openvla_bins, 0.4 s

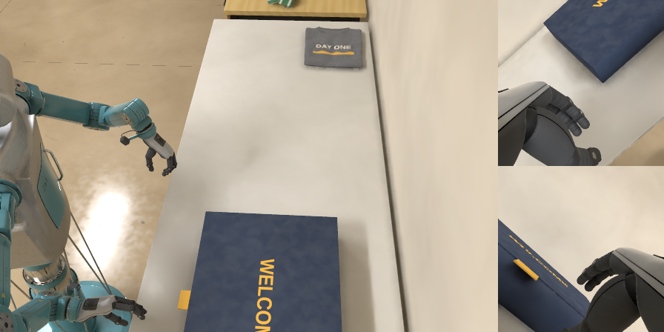R -317 412 1447, 73 52 44, 68 -47 -56, 70, tips 15 4 125, 21 89 126, 4 89 125. L -299 13 1761, -24 73 64, -96 -26 -6, 28, tips 15 -25 124, 21 -68 125, 4 -69 125. Base. Camera 1434, -3 -71 -71

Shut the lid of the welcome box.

done
